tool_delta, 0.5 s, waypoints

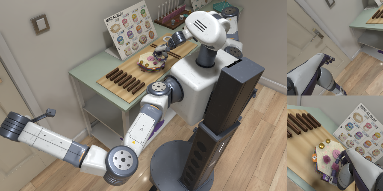R 120 864 1150, -1 100 0, -85 -1 53, 10, tips 17 29 107, 18 64 108, 7 44 63, -10 42 56, -22 42 51. L -410 702 449, 0 100 0, 58 0 -81, 96, tips 15 12 123, 21 -106 124, 4 -106 125, -13 -107 122, -28 -104 102. Base. Camera 925, 1 72 69, 100 -1 0

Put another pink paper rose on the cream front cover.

R500501509500500500490t500503498i501494498m500500500r500500500l501499500 L500500500 B500500500
